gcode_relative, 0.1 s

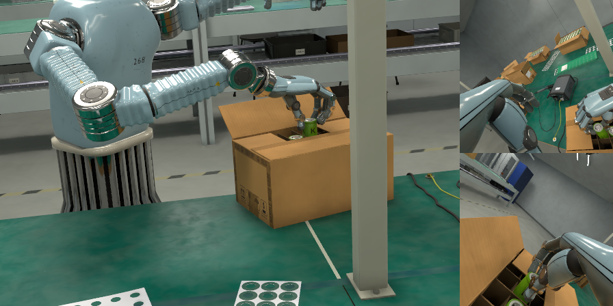R 583 106 178, 4 18 -98, 35 92 18, 26, tips 17 69 128, 25 111 127, 6 112 127, -11 106 123, -28 109 106. L 491 197 425, 0 0 -100, -100 0 0, 108, tips 16 -23 126, 25 -155 127, 6 -155 127, -11 -156 122, -28 -156 103. Camera 1467 -1260 631, -60 74 -30, 79 61 -7

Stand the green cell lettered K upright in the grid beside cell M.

T1 G91 G1 X0.0 Y0.2 Z-4.9 A0.0 B0.0 C0.0 S11.2
T1 M100 (thumb) -0.4 -2.3 0.4
T1 M100 (index) 0.0 2.0 0.0
T1 M100 (middle) 0.0 2.4 0.8
